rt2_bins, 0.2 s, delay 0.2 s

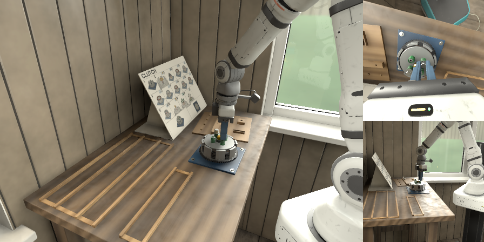R 154 -406 105, 0 0 -100, 47 88 0, 12. Base. Camera 540 220 507, -31 -84 -44, -94 34 1

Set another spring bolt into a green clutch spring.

0 128 128 128 126 128 91 254 128 128 128
